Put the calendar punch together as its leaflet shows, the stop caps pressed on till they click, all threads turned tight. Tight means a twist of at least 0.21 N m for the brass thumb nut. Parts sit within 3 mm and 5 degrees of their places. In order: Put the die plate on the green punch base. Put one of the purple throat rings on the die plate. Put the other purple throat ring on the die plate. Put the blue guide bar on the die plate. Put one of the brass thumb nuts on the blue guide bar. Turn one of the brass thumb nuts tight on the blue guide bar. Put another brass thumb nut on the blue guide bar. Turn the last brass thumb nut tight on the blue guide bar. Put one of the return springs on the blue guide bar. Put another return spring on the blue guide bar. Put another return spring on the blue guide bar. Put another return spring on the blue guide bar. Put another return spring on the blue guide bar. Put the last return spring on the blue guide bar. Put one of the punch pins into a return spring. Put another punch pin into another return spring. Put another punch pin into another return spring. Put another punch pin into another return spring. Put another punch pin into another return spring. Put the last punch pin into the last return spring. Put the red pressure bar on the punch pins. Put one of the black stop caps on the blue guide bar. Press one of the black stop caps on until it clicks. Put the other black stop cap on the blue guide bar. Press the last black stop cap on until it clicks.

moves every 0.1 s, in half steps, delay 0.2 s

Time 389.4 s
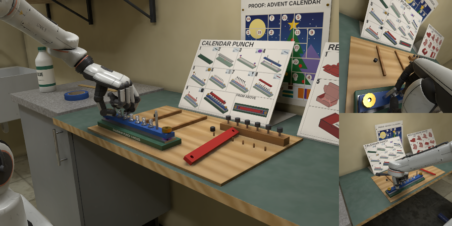C515 R455579518507600501600493503010t524544654i525589657m509561604r486557591l469556582e399482417

R503484497500496500500t500497500i499502499
R508458497500492500500m500500501l501499501
R532444493500484500500l501499501
R569452487500474500500i500501500
R597472481500468500500
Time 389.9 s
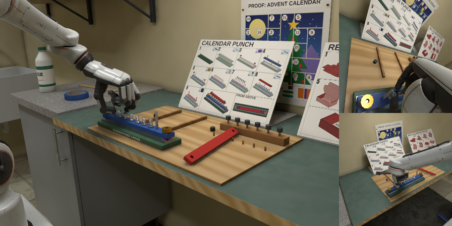C515 R457573519507600501599493508013t524542654i525591656m509561605r486557594l470556584e398482412

R601490480500466500500
R597500481502464499500
R591502481502464499500
R585502481503464497500
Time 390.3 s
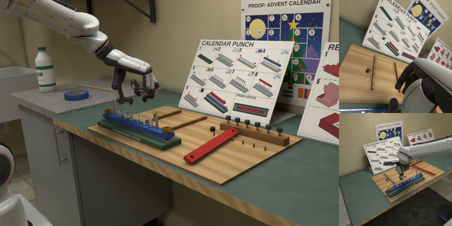C515 R474569516505600501596495529014t524541654i525591656m509561605r486557594l470555585e398482410

R580502485503466497500
R573502485503470497500
R569504485504472499500
R567504485502472499500
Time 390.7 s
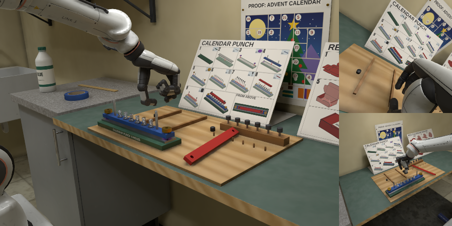C515 R495569512504600503582495556014t524541654i525591656m509561606r486557594l470555585e401482413

R568502487501472497500
R568502487503472497500
R569504487502472499500
R580504485502470499500
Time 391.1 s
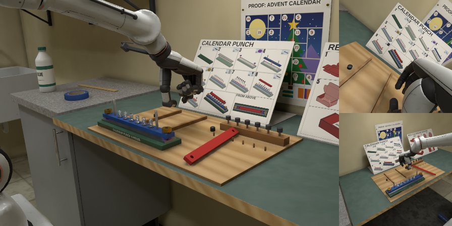C515 R508570510504600504570494571014t524541654i525591656m509561606r486557594l470555585e408483417

R588506485502468499500
R597508481502468499500
R604512481502468499500
R587518483502474499500
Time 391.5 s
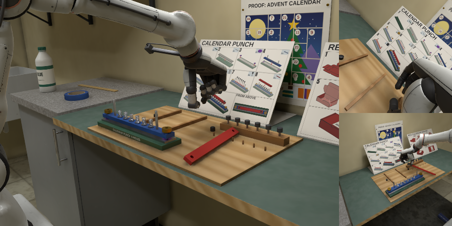C515 R525571508503600506551493586014t524541654i525591656m509561606r486557594l470555585e423487423

R557526489502484499500
R528520495
hold
R497498499500500500500
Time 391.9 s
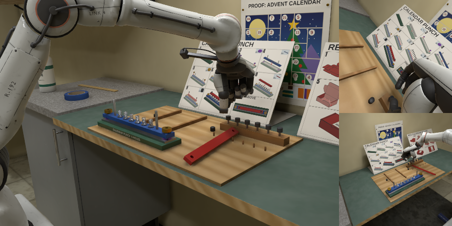C515 R543575505502600507534493594014t524541654i525591656m509561606r486557594l470555585e442496427

hold
hold
hold
hold
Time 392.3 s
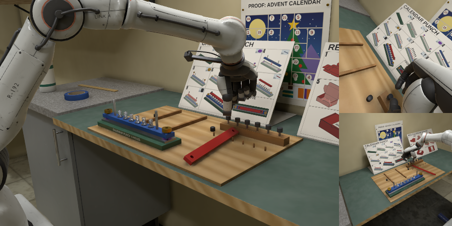C515 R545576504502600507533493594014t524541654i525591656m509561606r486557594l470555585e443497428

hold
R496498499
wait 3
R500512500
R499526498
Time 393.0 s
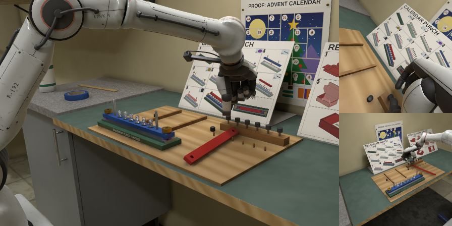C515 R544576505502600507533493594014t524541654i525591656m509561606r486557594l470555585e443497428

R499532498
R499526498
R497514499
hold
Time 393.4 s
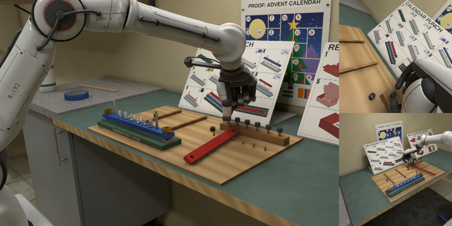C515 R544582505501600507533493594014t524541654i525591656m509561606r486557594l470555585e444498428

hold
hold
R500498500t500504500i500498500
Rt500506500i500495500
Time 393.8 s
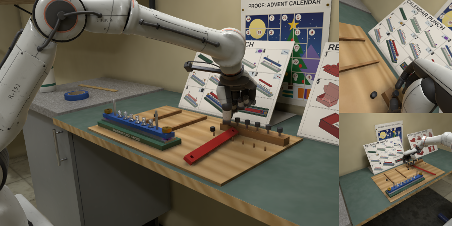C515 R544583504502600507533493594014t524541654i525591656m509561606r486557594l470555585e444498428

hold
Ri500495500
Ri500495500
Rt500501500i500495500
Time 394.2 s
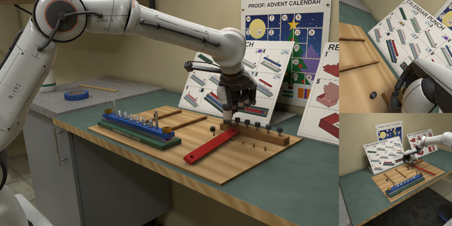C515 R544583505502600507533493594006t524547654i525587657m509561605r486557594l470555585e444498428

Rt500502500i501495500
Rt500503500i501495500
Rt500500499i500499499
Rt500503499i500497498m500500498r500500498l500500498
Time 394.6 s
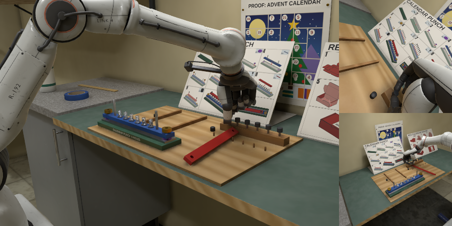C515 R544583505502600507533493594003t524548655i526582657m509561605r486557594l470555585e444498428

Rt501505497i501495496m500499495r500500496l501500496
Rt501506498r500500496l501501496
Rt501507498i501494498m500500495r500500496l501501496
Rm500500495r500500496l501501496
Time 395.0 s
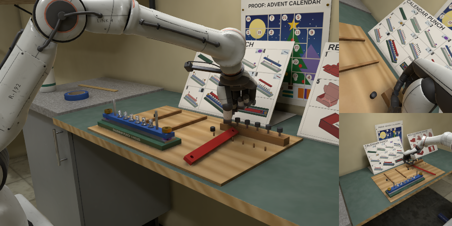C515 R544583505502600507533493594001t524549654i526581656m509561602r486557591l470555582e444498428

Ri501494498r500500496
Rm500500496r500501496l500501497
Rm500500496r500501496l500501497
R497494499
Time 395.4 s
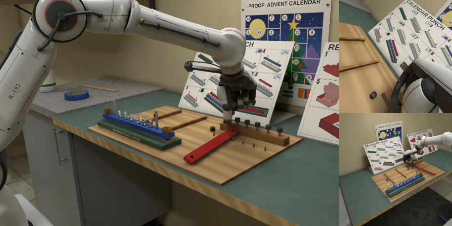C515 R544583505502600507533493594000t524549654i526581657m509561596r486557586l470557577e444498428

R497470499m500501496r499501496l500501497
R490442497
R464428489499498498500
R433432483m500502498r500502499l500501499
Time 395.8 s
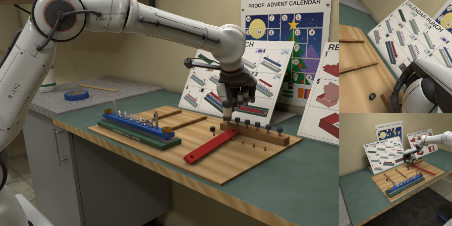C515 R544579505502600507533493594001t524549654i526581657m509562592r486558581l469558574e444498428

R410448478500496500500
R399468476501494502500
R395482473499494503500r499502499
R393486471499494503500
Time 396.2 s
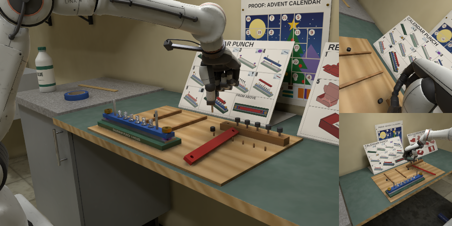C515 R526566500503600508531492595002t524549654i526581657m509564589r486560580l469559572e426487421

R391488472499492503500
R392488474499492503500
R393490473499494503500
R398496474
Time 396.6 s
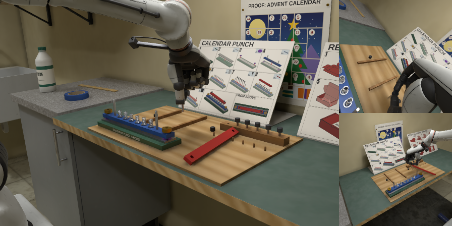C515 R506563495503600508527492596002t524549654i526581657m509564589r485561579l469560572e411483415

R419508479497496503500
R444518485
R474516492499498504500
R492506496
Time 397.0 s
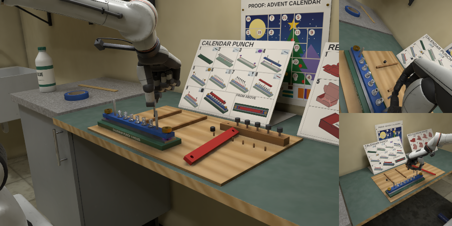C515 R486564490503600507524492597002t524549654i526581657m509564589r485561579l469560572e392482406

hold
hold
hold
hold
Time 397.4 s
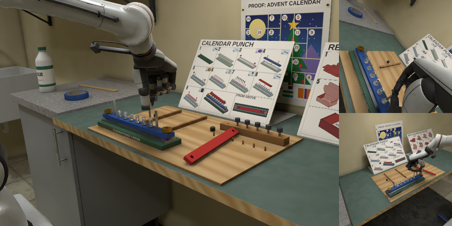C515 R484565489502600508524492597002t524549654i526581657m509564589r485561579l469560572e390482405

hold
R501500497
hold
R500500500
hold
R500500500
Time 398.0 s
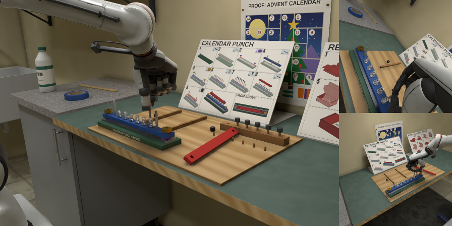C515 R484565489501600507524492597002t524549654i526581657m509564589r485561579l469560572e391482405

R499510498
R499520498
R500524500
R500524500
R500524500
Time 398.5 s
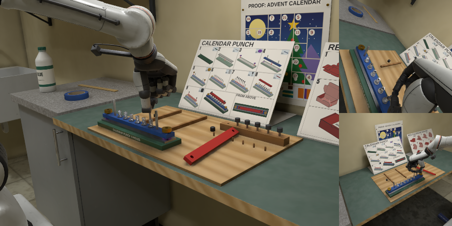C515 R484569489501600507524492597002t524549654i526581657m509564589r485561579l469560572e392482406

R499522498
R497514499
hold
hold
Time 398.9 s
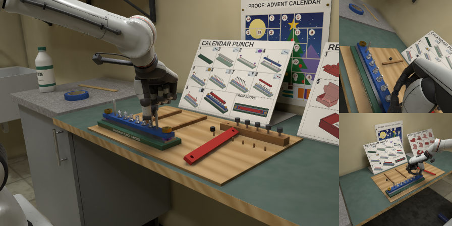C515 R484574489501600507524493597002t524549654i526581657m509564589r485561579l469560572e393482406

hold
hold
R499504498
R499510498
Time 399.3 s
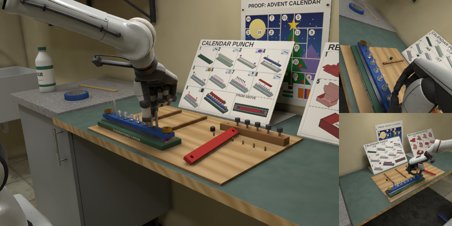C515 R484574490501600507524492597002t524549654i526581657m509564589r485561579l469560572e393482406

R502508499
hold
hold
hold
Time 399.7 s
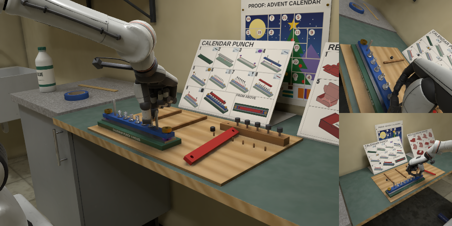C515 R484575490501600507524492597002t524549654i526581657m509564589r485561579l469560572e393482407

R497500499t501503499i501497499
Rt500500499i500499500
Rt500499500i500501500
Rt500498500i500502500
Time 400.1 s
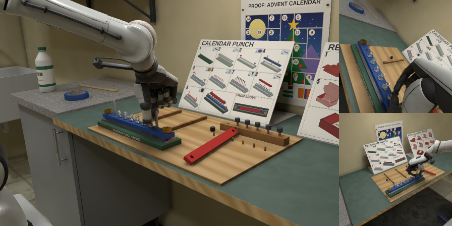C515 R484576490501600507524492597002t524549654i526581657m509564589r485561579l469560572e393482407

Rt500498500i500503499
Rt500497500i499503500
Rt500495500i499506500m500499506r500498505l501498504
Rt500498500i499505500m500499508l500498504
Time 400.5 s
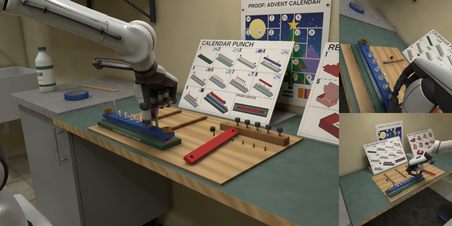C515 R484576490501600507524492597005t524547654i526583657m509564589r485561579l469560572e393482407

Rt500499500m500499508r501496506l501497508
Rm499500508r500498507l500499505
Rm499499508r500499506l501500504
Rm500499505r500501505l501500502
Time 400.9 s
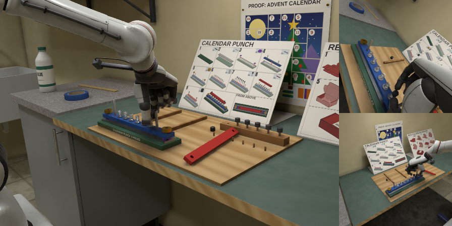C515 R484576490501600507524492597011t524544654i525589657m509562598r486557586l469556579e393482407

Rm500500503r500500503l501500502
Rr500500503l500500502
Rl500500502
R502484499t500498500i499502500m500500501
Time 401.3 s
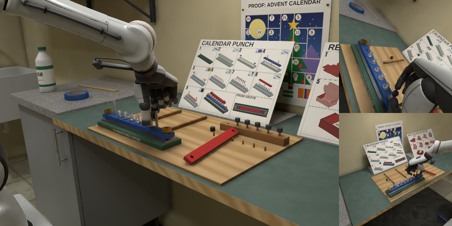C515 R484576490501600507524492597011t524544654i525590657m509562604r486557592l469556582e393482407

R502458499l501499501
R513436500l501499501
R535424503500502500500
R564442508498504501500
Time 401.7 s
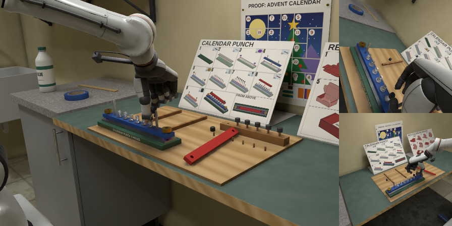C515 R484570490502600508524492597013t524542654i524592657m509562605r486557594l469556584e392482406

R588474510498504501500
R599504512500504500500
R603518511502504499500
R603524511502506499500
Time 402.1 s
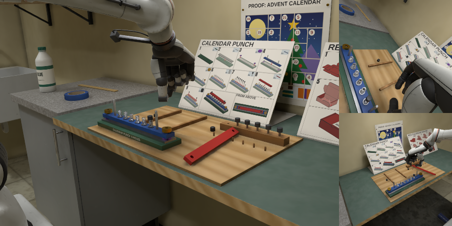C515 R500560491501600506526493596014t524542654i524592657m509562605r486557594l470555584e400482410

R603526511
R601526512501506497500
R601526512501506497500
R601526512501504497500
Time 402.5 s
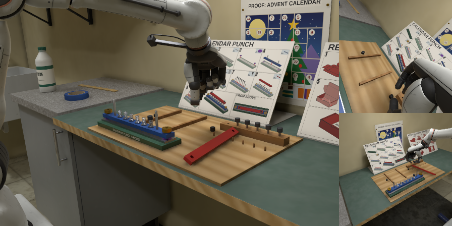C515 R522565494501600507529493595014t524542654i524592657m509562605r486557594l470555584e420485418

R601530512501504496500
R584536509501504496500
R557538506
R530530502
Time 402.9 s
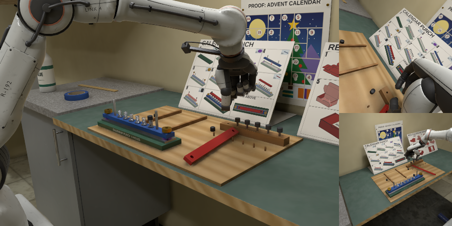C515 R544571497501600506532494595014t524542654i524592657m509562605r486557594l470555584e440494424

R511514501
hold
hold
hold
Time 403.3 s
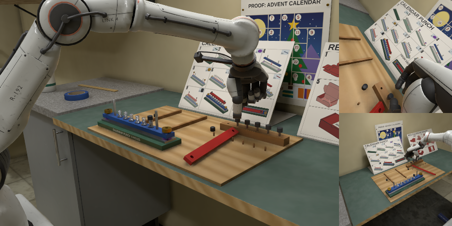C515 R551576498502600507533493594014t524542654i524592657m509562605r486557594l470555584e447499426

R498498501
hold
R496496501
hold
R498498501
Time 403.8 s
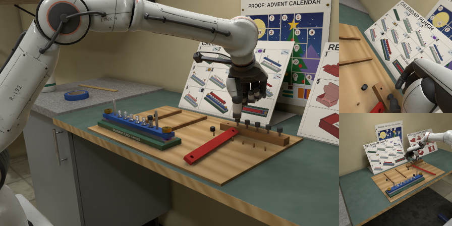C515 R550576498502600507533493594014t524542654i524592657m509562605r486557594l470555584e447499426

hold
hold
R499512498
R499526498
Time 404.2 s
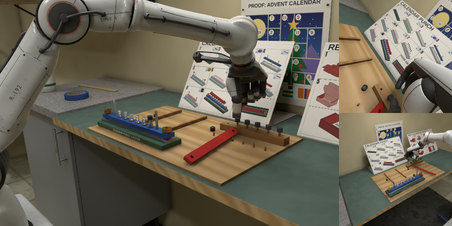C515 R550576498502600507533493594014t524542654i524592657m509562605r486557594l470555584e447499426

R499532498
R497526499
R497516499
hold
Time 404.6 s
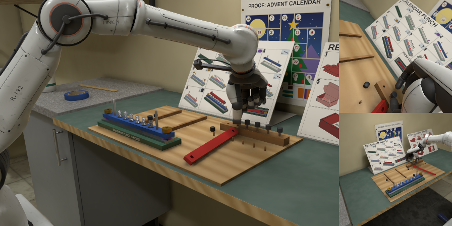C515 R551582498502600507533493594014t524542654i524592657m509562605r486557594l470555584e448500427

hold
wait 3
R499498496
hold
hold
